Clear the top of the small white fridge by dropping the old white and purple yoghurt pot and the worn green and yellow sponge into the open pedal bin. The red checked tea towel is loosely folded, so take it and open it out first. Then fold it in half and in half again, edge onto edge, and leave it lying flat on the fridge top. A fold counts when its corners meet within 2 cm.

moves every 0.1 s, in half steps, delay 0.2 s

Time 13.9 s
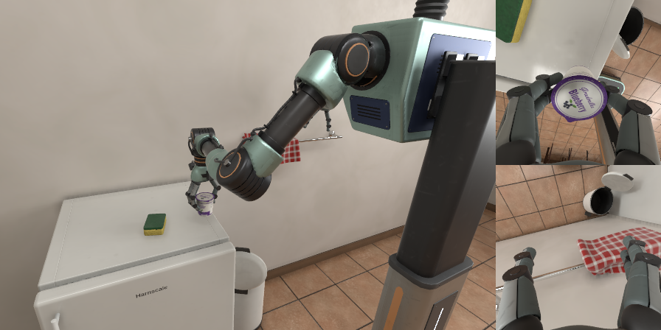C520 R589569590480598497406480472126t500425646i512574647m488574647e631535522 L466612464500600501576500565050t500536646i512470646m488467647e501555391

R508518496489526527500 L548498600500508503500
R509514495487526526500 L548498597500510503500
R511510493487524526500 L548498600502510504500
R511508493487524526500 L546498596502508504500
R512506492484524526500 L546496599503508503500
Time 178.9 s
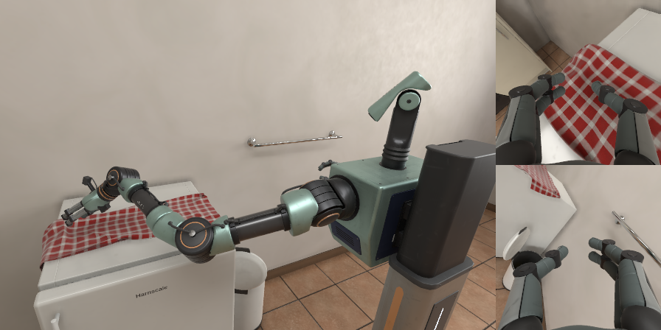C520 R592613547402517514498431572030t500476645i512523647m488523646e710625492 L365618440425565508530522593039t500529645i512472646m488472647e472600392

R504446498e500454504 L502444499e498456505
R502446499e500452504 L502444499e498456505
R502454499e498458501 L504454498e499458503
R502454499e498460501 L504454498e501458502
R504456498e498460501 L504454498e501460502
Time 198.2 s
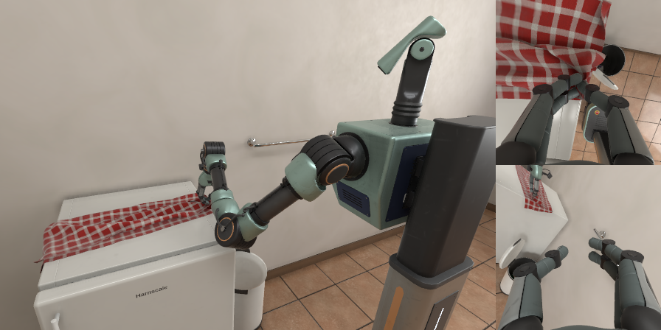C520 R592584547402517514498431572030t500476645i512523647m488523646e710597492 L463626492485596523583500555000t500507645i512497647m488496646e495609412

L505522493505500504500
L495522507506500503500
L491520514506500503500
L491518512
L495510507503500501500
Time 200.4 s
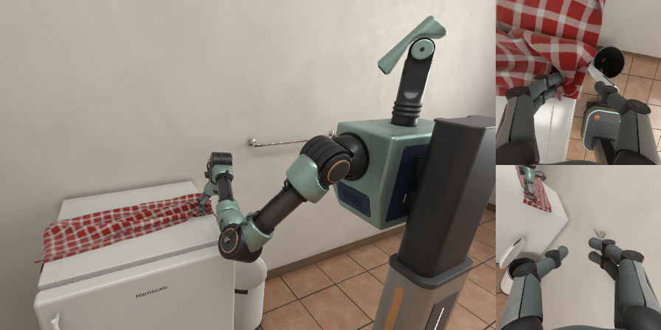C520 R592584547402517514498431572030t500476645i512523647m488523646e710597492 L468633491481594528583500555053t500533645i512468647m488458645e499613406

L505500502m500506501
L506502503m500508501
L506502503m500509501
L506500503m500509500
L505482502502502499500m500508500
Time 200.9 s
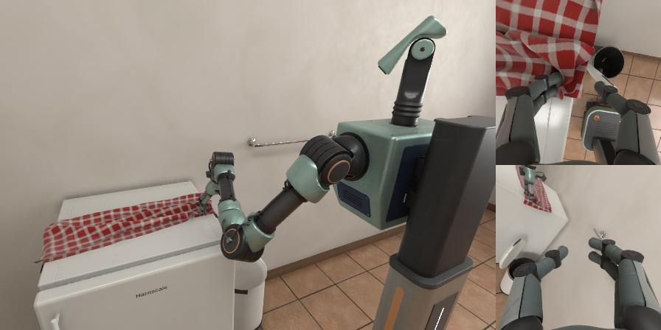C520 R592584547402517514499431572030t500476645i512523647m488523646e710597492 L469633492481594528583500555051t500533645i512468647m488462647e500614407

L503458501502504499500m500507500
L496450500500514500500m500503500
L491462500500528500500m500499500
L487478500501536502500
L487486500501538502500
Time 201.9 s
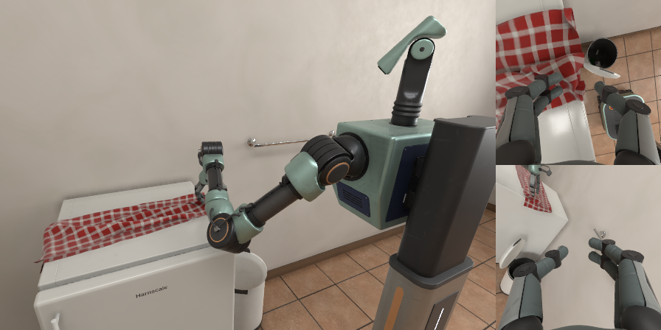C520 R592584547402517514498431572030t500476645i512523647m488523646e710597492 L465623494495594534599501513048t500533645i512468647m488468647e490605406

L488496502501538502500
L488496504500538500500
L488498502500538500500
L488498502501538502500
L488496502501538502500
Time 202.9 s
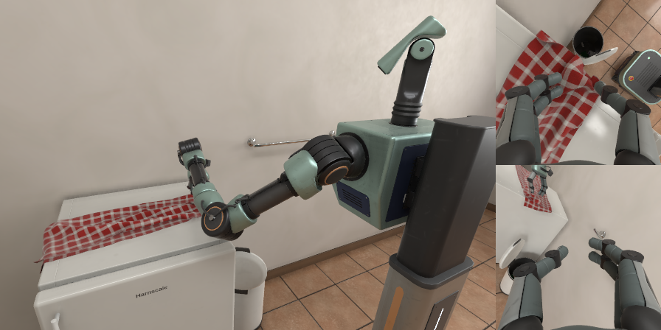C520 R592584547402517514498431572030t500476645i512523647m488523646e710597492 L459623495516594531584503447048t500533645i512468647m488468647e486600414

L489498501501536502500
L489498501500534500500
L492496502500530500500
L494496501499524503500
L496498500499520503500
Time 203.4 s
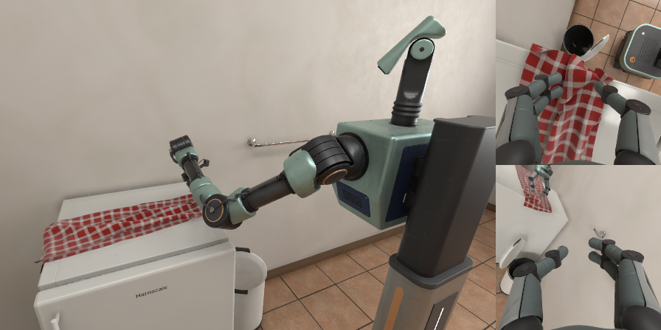C520 R592584547402517514498431572030t500476645i512523647m488523646e710597492 L456622496525593525563504423048t500533645i512468647m488468647e486597422

L497498499501512502500
hold
L501498497500500500500
hold
Lt500503500i500498500m500497500
L496508497t500505500i500495500m500495500
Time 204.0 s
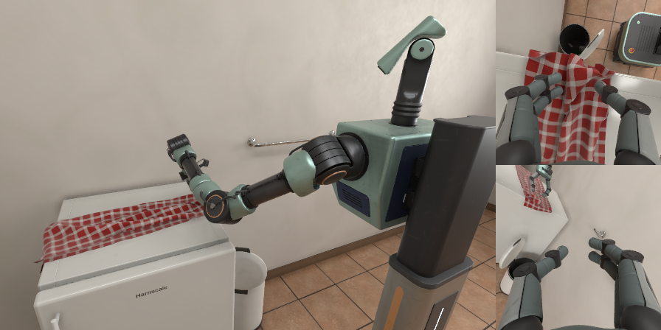C520 R592584547402517514498431572030t500476645i512523647m488523646e710597492 L455622496526594522555504417048t500533645i512468647m488468647e486596425

L489522497
L488530495i500497500
L488532495501498502500
L493528495
L496524497
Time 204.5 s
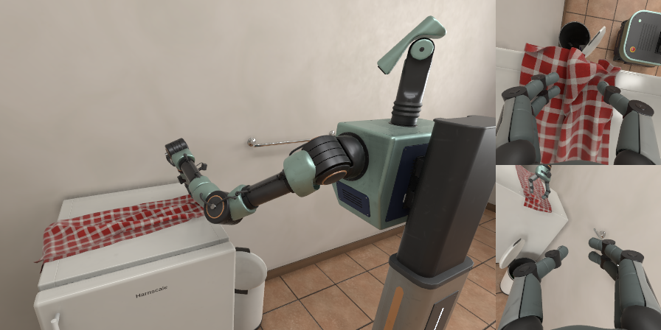C520 R592584547402517514498431572030t500476645i512523647m488523646e710597492 L453628496526594522556504417057t500538645i512464646m488464647e486597424

L501522497
L502520499
L501512497
hold
L501502497m500499500
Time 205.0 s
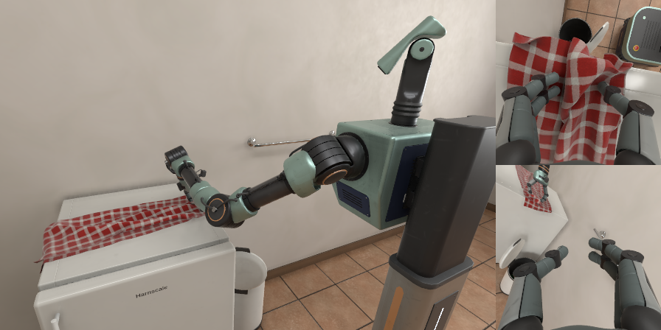C520 R592584547402517514498431572030t500476645i512523647m488523646e710597492 L452634496525594523556505417057t500538645i512464646m488464647e487598423

hold
Lt500501500i500499500m500498500
L500502500t500509500i500491500m500489500
L498500501t500517500i500482500m500477499
L496500502t500525500i500476500m500466498
L497500504t500535497i500477500m500461495
L497500504t500532495i500482500m500478498
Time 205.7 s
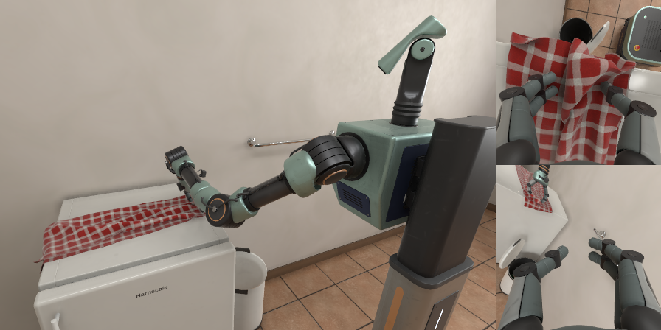C520 R592584547402517514498431572030t500476645i512523647m488523646e710597492 L452634496525594523556505418079t500548646i512452647m488451647e487598424

L497500504t500518497i500487500m500492500
L497500504i500491500m500502503
L497498504t500497502m500504503
L497498504t500495503
L498500505t500495503m500503502
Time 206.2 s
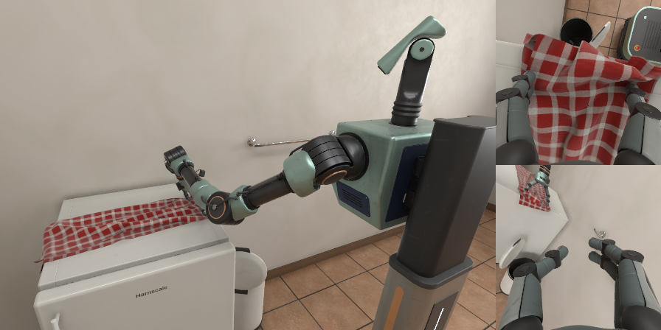C520 R592584547402517514498431572030t500476645i512523647m488523646e710597492 L451634497526594523556505417126t500580643i512427647m488423645e487597426

L498500505t500495503m500502501
L497500504t500495503
L497502504t500495502
L496502505t500495502
L496500505t500495502
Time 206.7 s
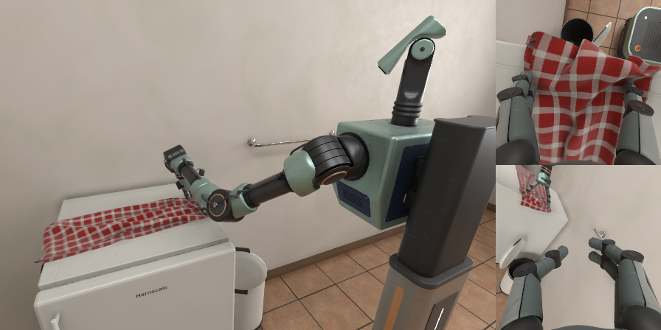C520 R592584547402517514498431572030t500476645i512523647m488523646e710597492 L450634499526594522556504417126t500577645i512426647m488427648e487596429

L496502505t500495501m500500499
L496502505
L496500505m500499499
L496500505
L497502504
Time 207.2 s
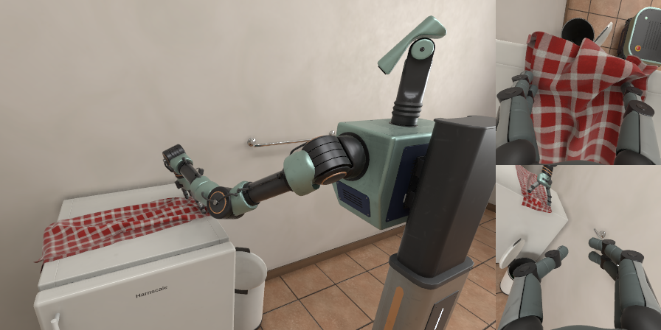C520 R592584547402517514498431572030t500476645i512523647m488523646e710597492 L449634500526594522556504417126t500574646i512426647m488428647e487595431

L497500504t500498501m500499500
L497500504t500498501
L496500505
L496500505t500499501
L496500505
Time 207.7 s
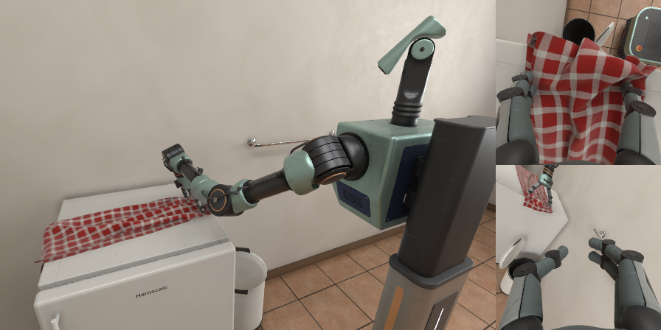C520 R592584547402517514499431572030t500476645i512523647m488523646e710597492 L448634502526594522556504417126t500574645i512426647m488426647e487594433

L497500504
L497500504
hold
hold
Lt500497501
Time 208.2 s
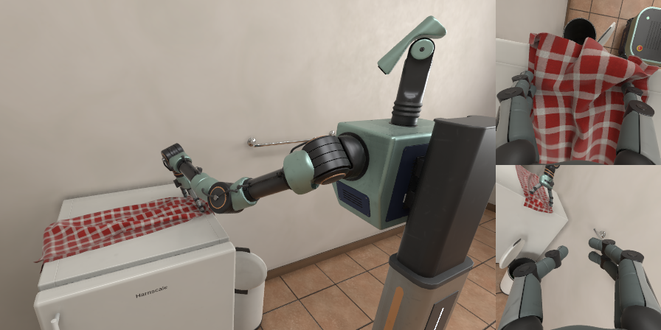C520 R592584547402517514498431572030t500476645i512523647m488523646e710597492 L447634503526594522556504417126t500576645i512426647m488426647e487593435

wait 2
L500502500500500500500
L502504499499500498500
L505502502
L512502505
L515502508
L518502508
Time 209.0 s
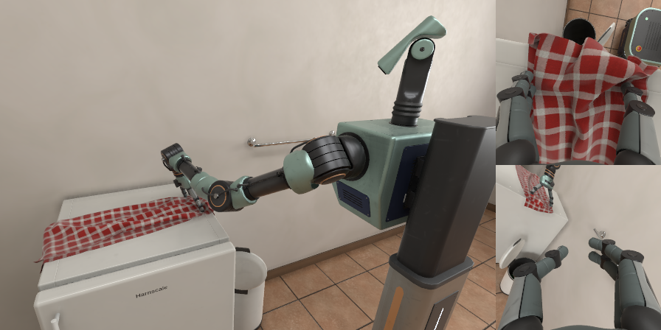C520 R592584547402517514498431572030t500476645i512523647m488523646e710597492 L447634504527594522556503417126t500575646i512426647m488426647e488593436

L519502510
L518502508
L512502505
hold
hold
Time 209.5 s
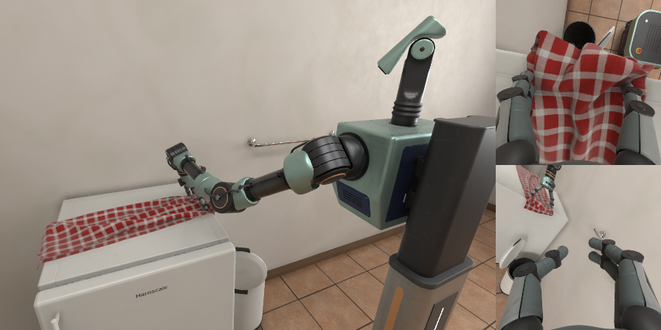C520 R592584547402517514499431572030t500476645i512523647m488523646e710597492 L451634506526594522556503417126t500574646i512426647m488425646e489594437

Lt500499501m500502501
hold
R502490499e496494500 L504492500e502490504
R501474497e496478500 L504476500t500499500m500502500e502474504
R501456497e496464502 L502458499m500501500e501460502
R503446496e498456505 L501446497t500501499e499454503
R503446496e498454505 L501446497m500499500e499454503
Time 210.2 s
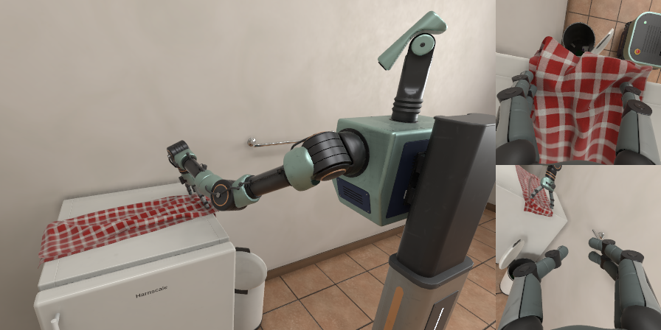C520 R592579547402517514498431572030t500476645i512523647m488523646e710592492 L452629507527594522556503417126t500573646i512426647m488427647e490590437

R503452496e496458502 L501450497e500454504
R502456499e496462500 L501456497t500501500m500499500e500454504
R502464499e493468495 L501464497e502456504
R501480497e492482493 L501480497e504468503
hold
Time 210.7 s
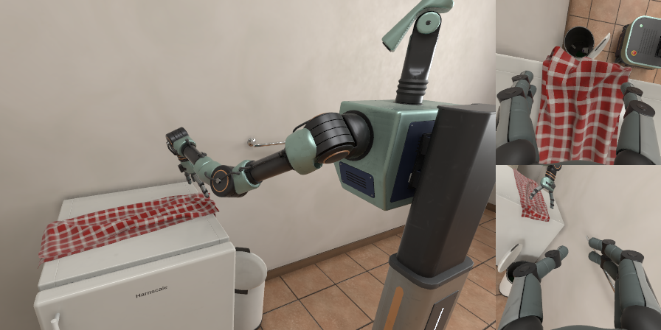C520 R592567547402517514498431572030t500476645i512523647m488523646e710580493 L452617507527594522556503417126t500575646i512426647m488426647e489578436

hold
L502498499
R502496499
Lt500498500i500502500m500502500
L508496498501498506500t500490500i500511500m500510500
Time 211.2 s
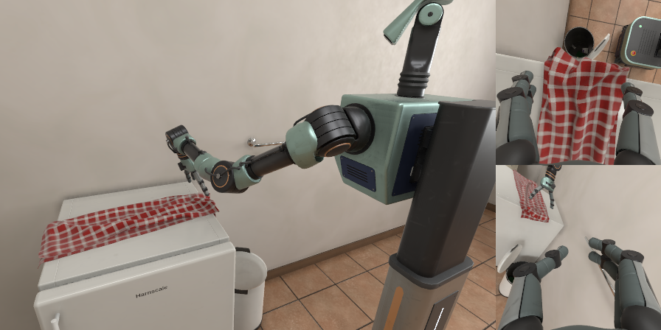C520 R592567547402517514498431572030t500476645i512523647m488523646e710579492 L452617507527594522556503417126t500575646i512426647m488426647e490577436

L513496500504494516500t500488500i500512500m500512500
L521496500509492525500t500489499i500510499m500511499
L528496501510490531500t500492499i500509499m500510499
L530496502512490535500t500494500i500510500m500511500
L530496502514490535500t500494500i500509500m500505500
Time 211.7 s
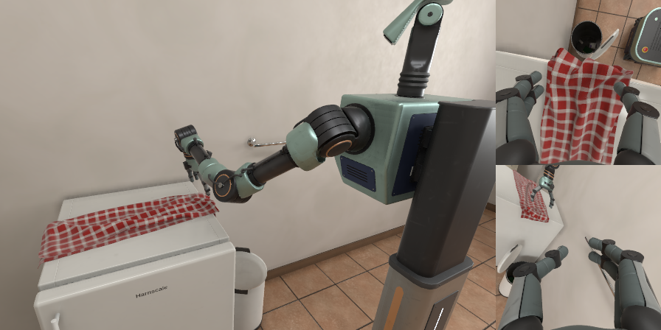C520 R592567547402517514498431572030t500476645i512523647m488523646e710579492 L455616507510596527559516421104t500561645i512440647m488441647e493585429

L529496503513492534500t500494500i500504500m500505500
L529496503513492534500t500496500i500499500m500501500
L529496503513490534500t500494501i500508500m500510500
L529498503513488534500t500499500i500502500m500502500
L529500503513488534500i500501500m500502500
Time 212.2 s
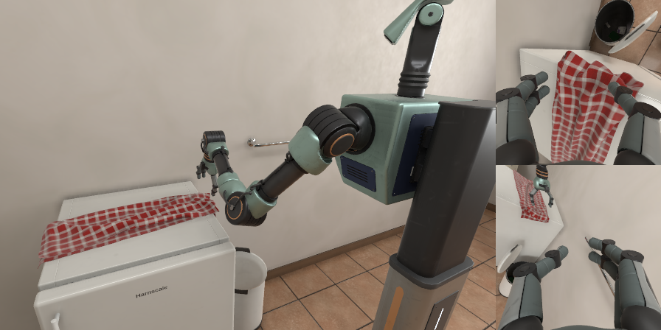C520 R592567547402517514498431572030t500476645i512523647m488523646e710579492 L462616509477590538556544430088t500554646i512448647m488449647e505597420

L528500501515488533500t500499499i500498500m500497500
L527502499517488532500m500498500
L527506499517488532500t500499500
L526508497517490532500
L527512495520492533500
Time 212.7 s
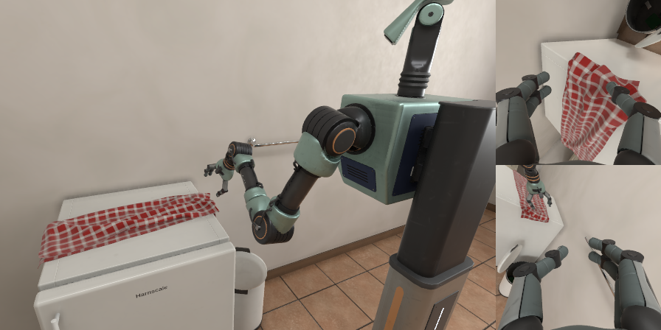C520 R592567547402517514498431572030t500476645i512523647m488523646e710579492 L468616510448572546546568444085t500551645i512449647m488450647e527608417

L525516491521494532500
L526520489523494531500
L524524485526492527500
L523532483529492525500
L521536480530494522500
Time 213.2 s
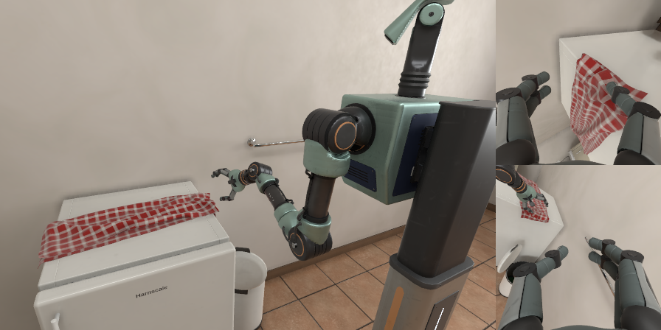C520 R592567547402517514498431572030t500476645i512523647m488523646e710579492 L475620508428546553528588462085t500552646i512449647m488450647e552612408

L520540478529496521500
L515540478527498520500
L513532482523502517500
L509526484519502515500
L507528483518500513500
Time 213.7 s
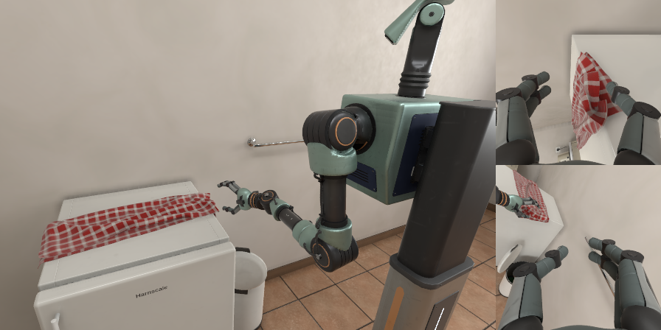C520 R592567547402517514499431572030t500476645i512523647m488523646e710579492 L479630503421518558512598485085t500552646i512449647m488450647e562610398

L503532480517494516500
L499532478518488517500
L499530480517484518500
L496526484513480516500
L494522485508478511500
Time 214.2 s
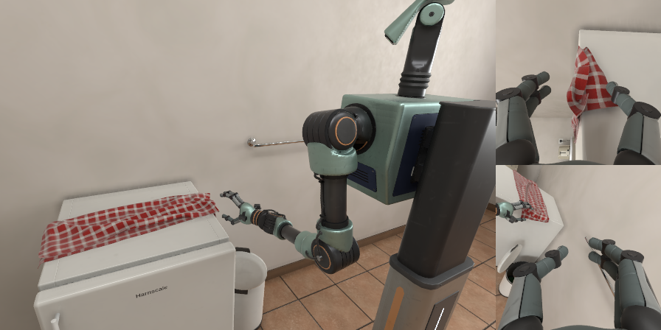C520 R592567547402517514499431572030t500476645i512523647m488523646e710580492 L480638498416499554499600500085t500552646i512449647m488450647e561611399

L495514487504480507500
L498508492502486504500
hold
L498500496
hold
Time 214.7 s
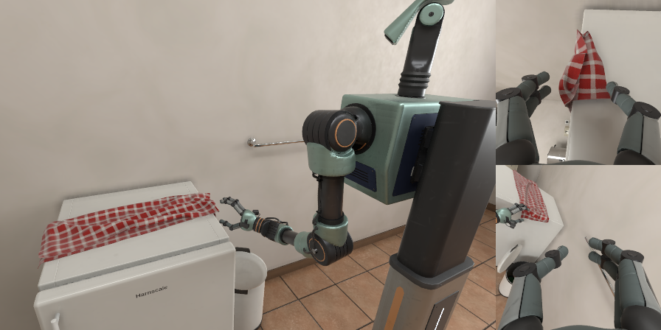C520 R592567547402517514499431572030t500476645i512523647m488523646e710579492 L479642496410491542492600504085t500552646i512449647m488450647e560611406

hold
L499498498
hold
L497498499
hold
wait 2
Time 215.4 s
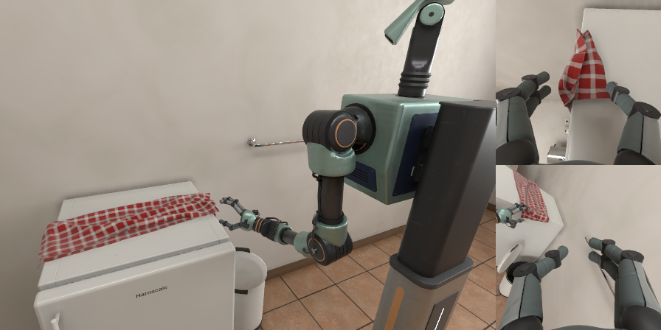C520 R592567547402517514499431572030t500476645i512523647m488523646e710579492 L479642496410491542492600503085t500552646i512449647m488450647e560611406

L493496508t500495500i500504500m500505500
L487492518
L482488521m500505500
L482488521t500498500i500504500m500505500
L483490518i500504500m500505500
L483492516t500498500i500504500m500505500
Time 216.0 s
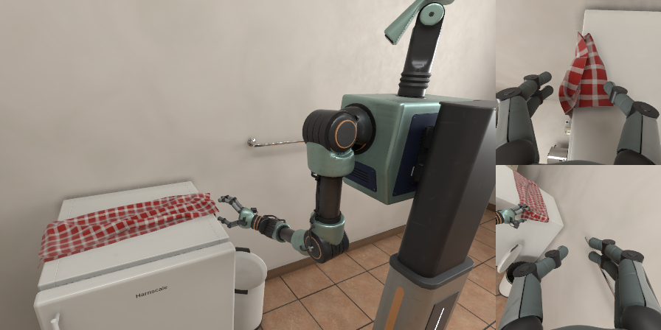C520 R592567547402517514499431572030t500476645i512523647m488523646e710580492 L476640500410491542492600503077t500547646i512453647m488454647e557611410

L484492513t500497500i500505500m500505500
L482492512t500497500m500505500
L481494510t500496500i500505500m500505500
L480494509t500496500i500505500m500505500
L482494505t500495500i500505500m500505500
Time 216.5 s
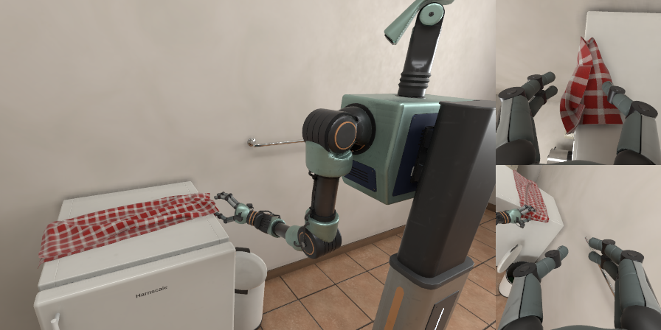C520 R592567547402517514499431572030t500476645i512523647m488523646e710579492 L472639504410491542492600503067t500544646i512459647m488461647e553611413

L486494503t500495500i500505500m500505500
L491492500t500495500i500505500m500505500
L493492499t500495500i500505500m500505500
L495492496t500495500i500505500m500505500
L496492497t500495500i500506500m500505500
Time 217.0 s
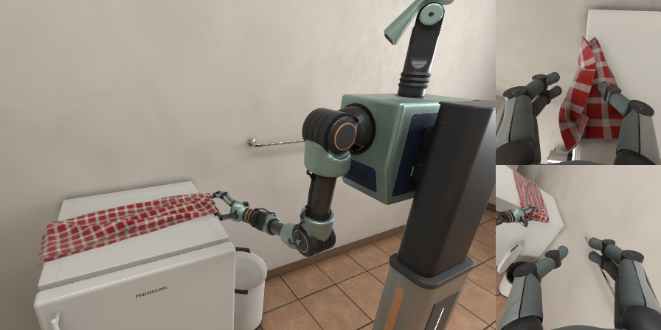C520 R592567547402517514499431572030t500476645i512523647m488523646e710579492 L468637506410491542492600503053t500537646i512466647m488468647e551611414

L496492497t500495500i500506500m500505500
L497492499t500495500i500506500m500505500
L499494498t500495500i500506500m500505500
L501494497t500495500i500506500m500505500
L501494497t500494500i500506500m500505500
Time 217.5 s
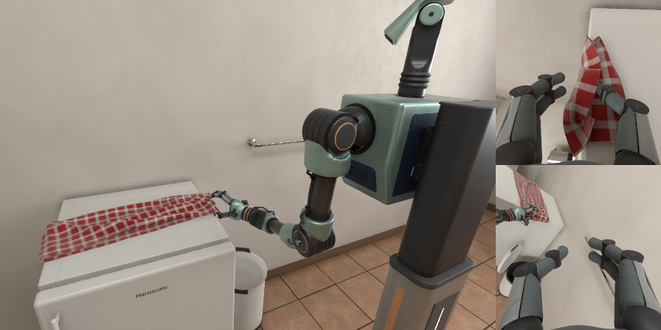C520 R592567547402517514498431572030t500476645i512523647m488523646e710579492 L467636506410491542492600503039t500530646i512474647m488475647e551611414

L501494497t500495500i500506500m500505500
L502496499t500495500i500506500m500505500
Lt500495500i500506500m500505500
Lt500495500i500506500m500505500
Lt500495500i500506500m500505500
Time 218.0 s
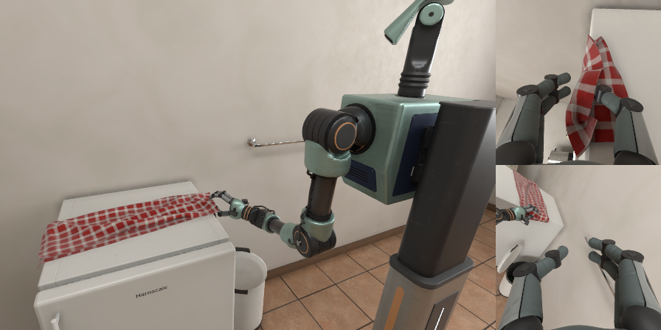C520 R592567547402517514499431572030t500476645i512523647m488523646e710579492 L467635506410491542492600503023t500523646i512482647m488482647e551611414

L499500498t500495500i500506500m500505500
L499502498t500495500i500506500m500505500
L499504498t500495500i500506500m500505500
Lt500495500i500507500m500506500
L499500498t500495500i500507499m500506500
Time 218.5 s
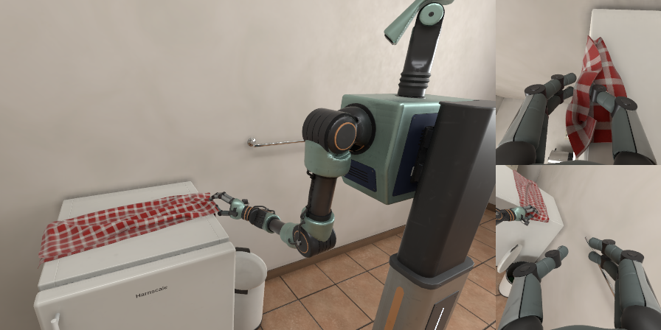C520 R592567547402517514499431572030t500476645i512523647m488523646e710579492 L467635506410491542492600503010t500516646i512490647m488488647e551611414

Lt500495500i500507499m500506500
Lt500495500m500506500
Lt500494500m500505500
Lt500493499
L501500497t500492496i500506497m500507497
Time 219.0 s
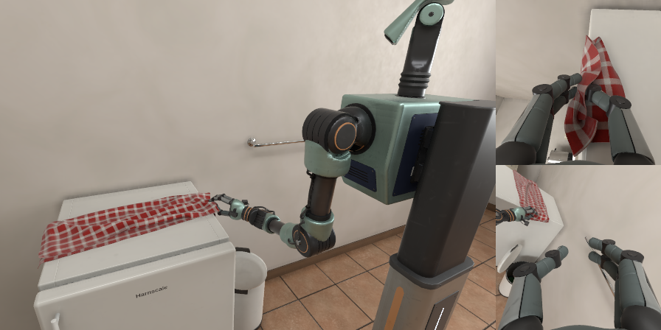C520 R592567547402517514499431572030t500476645i512523647m488523646e710579492 L467636506410491542492600503000t500510646i512497647m488496648e551611414

Lt500480489i500517492m500518491
Lt500470480i500525485m500526484
L499498498t500466477i500527483m500529482
hold
Lt500468478
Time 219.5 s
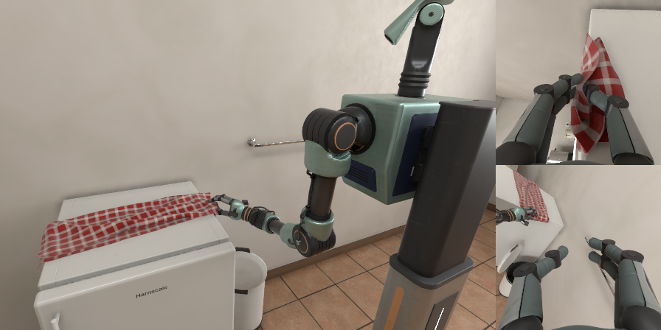C520 R592567547402517514499431572030t500476645i512523647m488523646e710579492 L467636506410491542492600503000t500506645i512500646m488497647e551611414

hold
L500496500
L503494505
L505494513
L507496517
L508500519
L507508517
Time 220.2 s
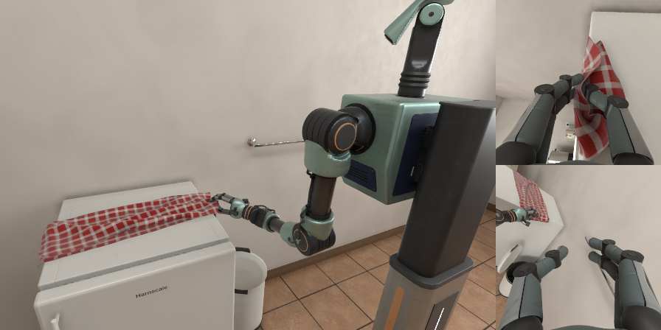C520 R592567547402517514499431572030t500476645i512523647m488523646e710579492 L468635509410491542492600503000t500506645i512500646m488498647e551611416

L502508512
L499510507
L499506503
hold
hold
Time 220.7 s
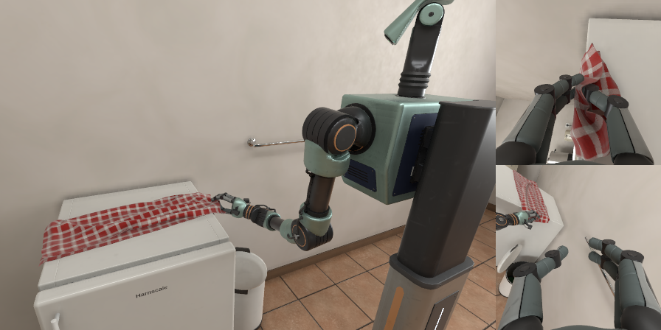C520 R592567547402517514499431572030t500476645i512523647m488523646e710579492 L469637512410491542492600503000t500506645i512500646m488498647e551610420

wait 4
L499502498t500470479i500523485m500526484
Lt500487491i500506495m500508494
L498502501t500520501i500474502m500476501
L498504501t500535501i500459501m500460500
L500504500t500545501i500457502m500459500
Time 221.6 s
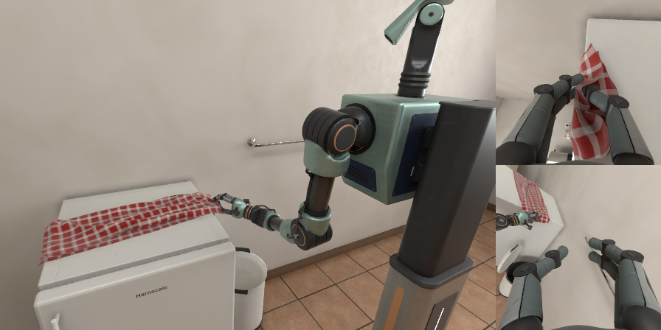C520 R592567547402517514499431572030t500476645i512523647m488523646e710579492 L469638512410491542492600503000t500507644i512498645m488495646e550610421

L499504498t500531499i500467498m500469498
L499504498t500514499i500484499m500485499
L499504498
L499504498i500498500
L499504498
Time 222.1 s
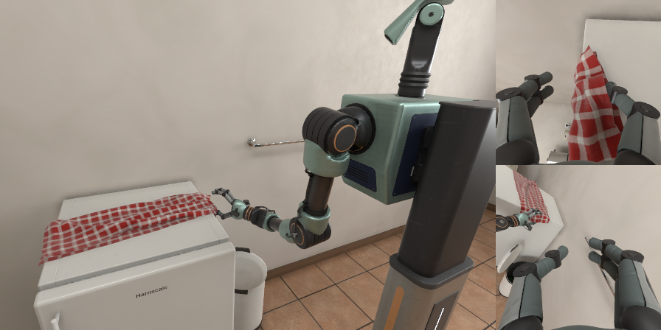C520 R592567547402517514499431572030t500476645i512523647m488523646e710579492 L469639513410491542492600503080t500549645i512453647m488452647e550610422

L499506498499500503500
L499506498498500505500
L499506498497500506500
L501508497496500505500
L502508499496500505500
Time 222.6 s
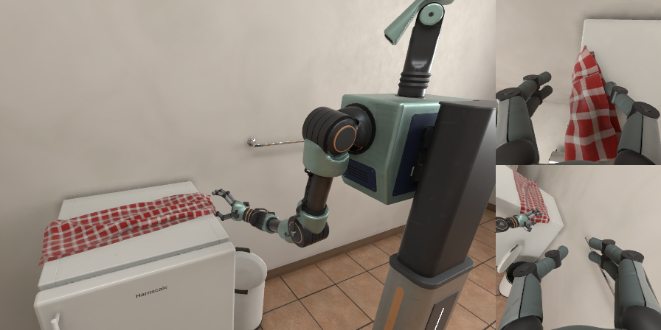C520 R592567547402517514499431572030t500476645i512523647m488523646e710579492 L469641513410489542489599502081t500550646i512452647m488452647e548610423

L502506499497500506500
L502506499497500506500
L504508498497500506500
L503508496497500506500
L503508496496500505500
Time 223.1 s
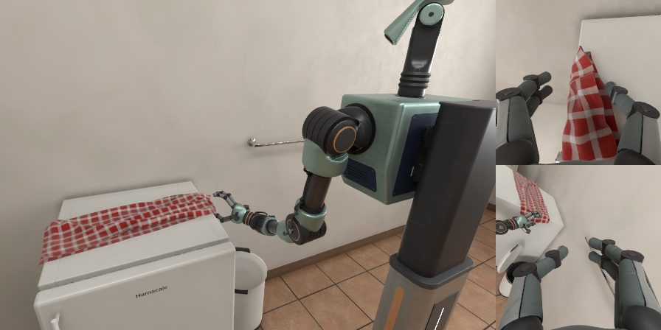C520 R592567547402517514499431572030t500476645i512523647m488523646e710579492 L470643513411486542483599498081t500550646i512452647m488452647e547609425

L504506498496500505500
L505506497497500506500
L504508495497500506500
L504508495497500506500
L507508492496500505500
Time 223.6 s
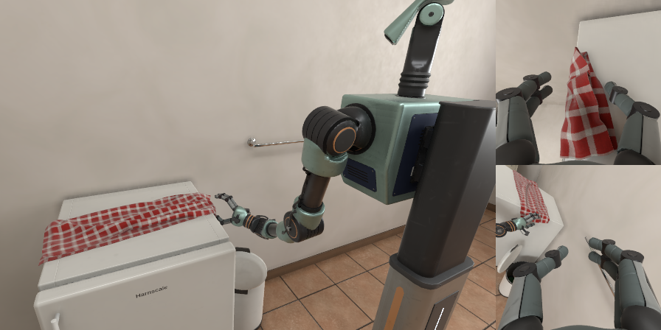C520 R592567547402517514499431572030t500476645i512523647m488523646e710579492 L471646512411482543478597495081t500550646i512452647m488452647e546609428

L508506489496500505500
L511506483497500506500
L512506480497500506500
L514508475497500506500
L511508474496500505500
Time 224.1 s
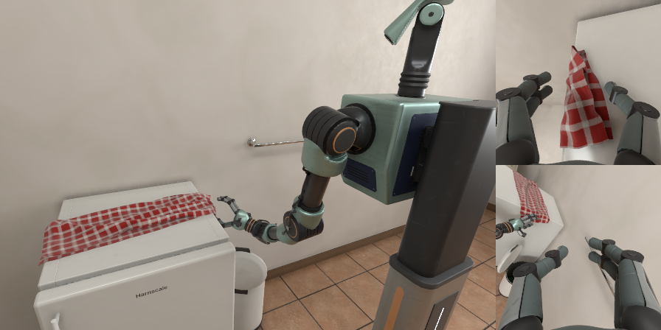C520 R592567547402517514499431572030t500476645i512523647m488523646e710579492 L473648510412479544473596491081t500550646i512452647m488452647e546609427

L508506482497500504500
hold
hold
hold
L501502486
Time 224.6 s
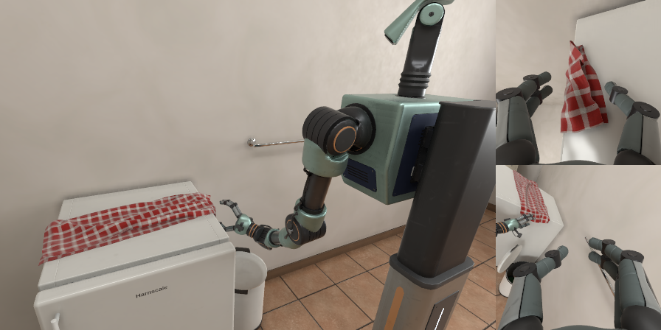C520 R592567547402517514499431572030t500476645i512523647m488523646e710579492 L475649506413478544470595489081t500550646i512452647m488452647e547609425

L505506472
L507508467
L505504470
L502502470
L502500470
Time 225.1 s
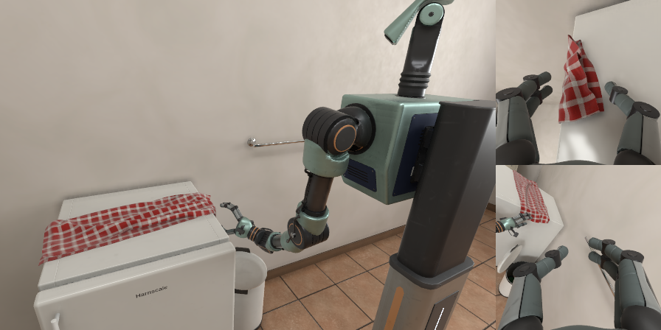C520 R592567547402517514499431572030t500476645i512523647m488523646e710579492 L476651501413478544471595489081t500549646i512452647m488452647e549610420

L499498469
L496498468
L496496471
L495494478
L495490487
